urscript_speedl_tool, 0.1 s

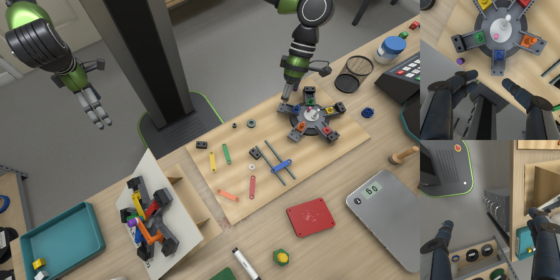R -363 534 362, 15 96 -25, 47 -29 -83, 126, tips 0 -75 146, 12 74 147, -12 74 147. L 197 595 435, 7 100 3, -45 6 -89, 42, tips 0 30 145, 12 -29 147, -12 -29 147. Base. Camera 697, -7 90 42, 100 8 0

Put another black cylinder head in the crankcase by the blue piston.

speedl(in_tool([0.000, 0.000, 0.000, 0.00, 0.00, 0.00]), a=5) # right
rq_move(0) # right
set_thumb([0.000, 0.000, 0.000]) # right
set_index([0.000, 0.000, 0.000]) # right
set_middle([0.000, 0.000, 0.000]) # right
speedl(in_tool([-0.110, 0.228, 0.008, -0.04, -0.01, 1.01]), a=5) # left
rq_move(170) # left
set_thumb([0.000, 0.000, 0.000]) # left
set_index([0.000, 0.000, 0.000]) # left
set_middle([0.000, 0.000, 0.000]) # left
set_base([0.000, 0.000, 0.00])
